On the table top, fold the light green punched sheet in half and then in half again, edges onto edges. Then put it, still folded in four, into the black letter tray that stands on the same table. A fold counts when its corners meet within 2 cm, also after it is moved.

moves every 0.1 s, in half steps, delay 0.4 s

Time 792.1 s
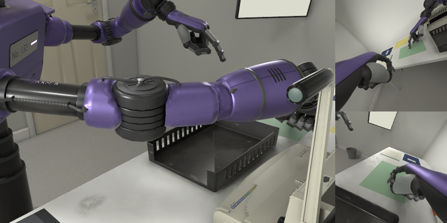C523 R602638520482594529566490574000t558636665i551693712m509570612r483566602l461566595e485569422 L536601623520598494405521524000t558363665i550307712m509430612r483434602l462434595e421583723

R464500535500502500500 L506582511488522481500
R459500539e504504515 L510582510487514480500
R458498540 L506582505485506481500e470526503
R456498542498500501500i499497502 L504582502485500481500
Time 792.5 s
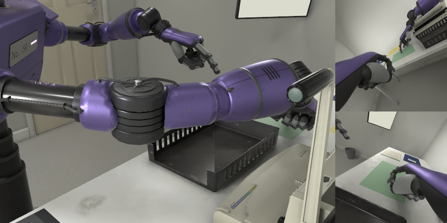C523 R598638524483594529568490573000t558636665i551693712m509570612r483566602l461566595e484568417 L534616622532593484417536543000t558363665i550307712m509430612r483434602l462434595e400588732

R455498543 L505580496488498481500
R453500544498500501500 L504582495489498483500e493574478
R454500546500500503500i500497501 L505580494491498485500e495578474
R451500548500500503500 L509576488491498485500e499590466
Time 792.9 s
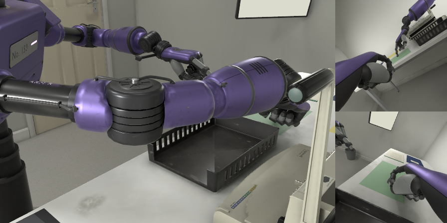C523 R590638533484594530569489572000t558636665i550693712m509570612r483566602l461566595e483566411 L537634622543586472428551547000t558363665i550307712m509430612r483434602l462434595e388590736

R446500555 L512576486491498485500
R446500555498500501500i500498500 L516576482491498485500
R465500533 L529576472491498485500
L541572461489498483500
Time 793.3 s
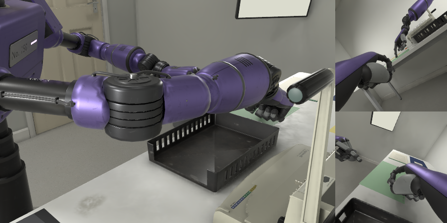C523 R580638543485594531570488571000t558636665i550692713m509570612r483566602l461566595e483563409 L540651621553577465436564542000t558363665i550307712m509430612r483434602l462434595e382602734

L529548469494496489500
L509516488
hold
Ri499499500
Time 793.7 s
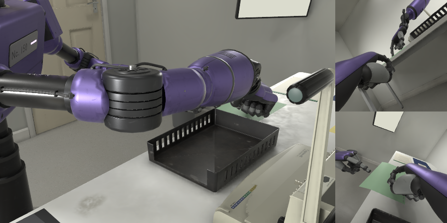C523 R571638552486594531570488570000t558636665i550691713m509570612r483566602l461566595e483559410 L546666616562566458445575537000t558363665i550307712m509430612r483434602l462434595e379624723

R500500500i499500500
L502498496
L523494477
L545488457
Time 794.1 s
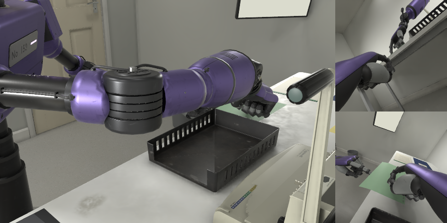C523 R571638551485594531570488571000t558636665i551691713m509570612r483566602l461566595e483560410 L549670613565563458447577534000t558363665i550308712m509430612r483434602l462434595e380635716

L539470459502500503500
L518448478504500505500
L505424491504500505500
Ri499499501 L504416495505500506500
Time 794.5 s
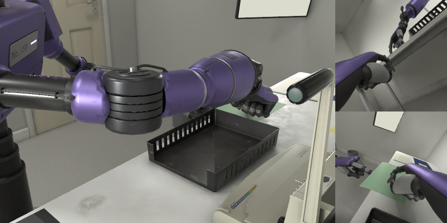C523 R571638552485594531570488571000t558636665i550692712m509570612r483566602l461566595e483560410 L553670609565564458446577534000t558363665i550308712m509430612r483434602l462434595e382637714

L507414492505500509500
L509416485505500509500
L518424478507500509500e575438505
L527432466507502512500e583456486
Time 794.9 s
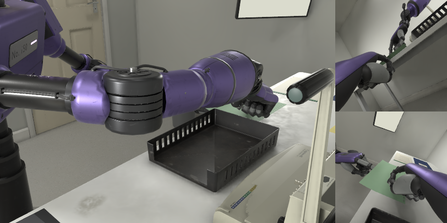C523 R571638552484594531570488571000t558636665i550692712m509570612r483566602l461566595e483560410 L557659605562567460443574536000t558363665i550308712m509430612r483434602l462434595e392633714

L538448458508502514500e589480464
L540462454509502511500e587488455
L517478477
L487492510496500495500
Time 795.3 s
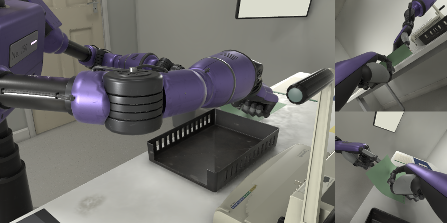C523 R571638552485594531570488571000t558636665i550693713m509570612r483566602l461566595e483560410 L560644602558573464438568539000t558363665i550308712m509430612r483434602l462434595e402620718

L466516534491500489500
L460540543489500486500
Ri500498500 L463560537489500486500
R499498498 L467570533490500487500
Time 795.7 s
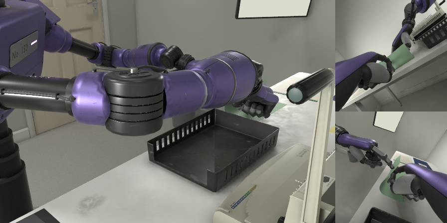C523 R571638551485594531570488571000t558636665i551693712m509570612r483566602l461566595e483560410 L567637594550581469432559544000t558363665i550308712m509430612r483434602l462434595e417615713

R500488497e507504525 L474574522494500492500
R504474495 L482568516496500495500
R518470481499494498500 L489542506498500497500
R537480463502486496500i500501500 L494516502
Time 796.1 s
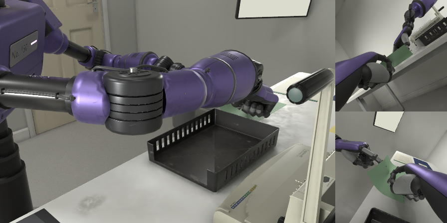C523 R571638552484594531570488571000t558636665i550692712m509570612r483566602l461566595e483560410 L559644603558573463439569539000t558363665i550307712m509430612r483434602l462434595e402621718

R558494445505482496500
R570504430506480498500
R562508439508480497500
R545516457506484495500
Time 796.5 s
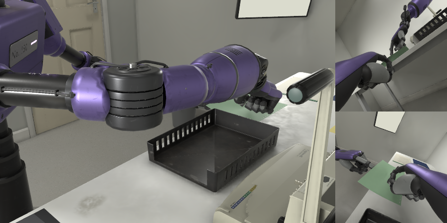C523 R573634550485594530568488572000t558636665i550691712m509570612r483566602l461566595e483559410 L556655606561568460442573537000t558363665i550308712m509430612r483434602l462434595e392629717

R523530477502492496500
R507542492e505526552
R497532500
hold
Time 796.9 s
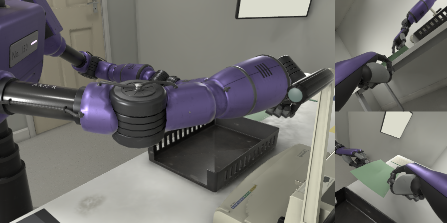C523 R589634536482593532554482582000t558636665i550692712m509570612r483566602l461566595e484570417 L556656606561569461441572537000t558363665i550308712m509430612r483434602l462434595e392629717

R496502498
Ri499498501
hold
Ri499497501
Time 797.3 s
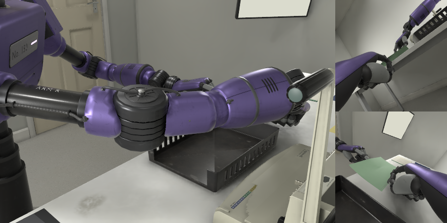C523 R591640534482593533552481583000t558636665i551694712m509570612r483566602l461566595e485575422 L556656606561569461441572537000t558363665i550308712m509430612r483434602l462434595e392629717

L496496498
hold
Ri498496502
hold
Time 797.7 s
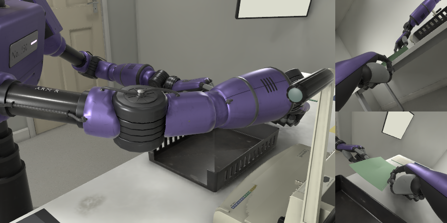C523 R591640534483593533552480583000t558636665i551694712m509570612r483566602l461566595e484575421 L556656606561569461441572537000t558363665i550308712m509430612r483434602l462434595e392629717

hold
hold
Ri498496501
hold
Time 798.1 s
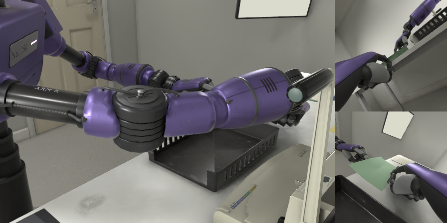C523 R591640534483593533552480583000t558636665i551693712m509570612r483566602l461566595e484575421 L556656606561569461441572537000t558363665i550308712m509430612r483434602l462434595e392629717

hold
Ri499496502
L500488497503500500500
L504468495502500503500
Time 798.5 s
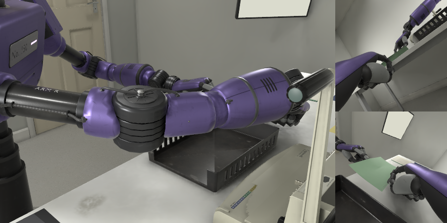C523 R591640534483593533552480583000t558636665i550693712m509570612r483566602l461566595e484575421 L556656606561569461441572537000t558363665i550308712m509430612r483434602l462434595e392629717

L508450491504500505500
L515444486505500506500
L520442480505502506500
L520438474506502508500
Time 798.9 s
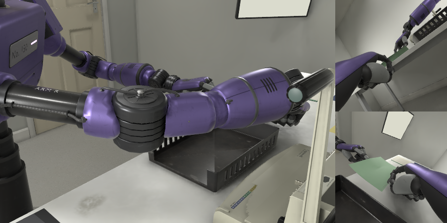C523 R591640534483593533552480583000t558636665i551692713m509570612r483566602l461566595e484575421 L556654606560570462441572538000t558363665i550308712m509430612r483434602l462434595e392629717

L525436470507500509500
Ri498496501 L533436461507500512500
L540444454508500514500
L545454450511500514500
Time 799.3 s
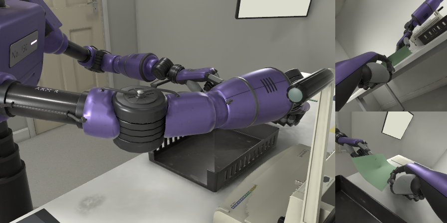C523 R591640534483593533552480583000t558636665i551692713m509570612r483566602l461566595e484575420 L560643602557574464438567540000t558363665i550308712m509430612r483434602l462434595e401621718

R496502498 L543470451511500514500
L540488457509500515500
L527504466511500517500
Ri499497501 L512516480512500516500
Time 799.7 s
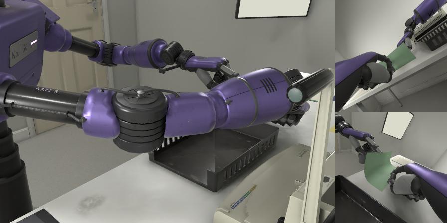C523 R591640534483593533552480583000t558636665i550692712m509570612r483566602l461566595e484575420 L568631594548582470431557544000t558363665i550308712m509430612r483434602l462434595e418611714

L502520493512500516500
L497524502512498519500
L494518505509498515500e533482474
L494508502505500506500
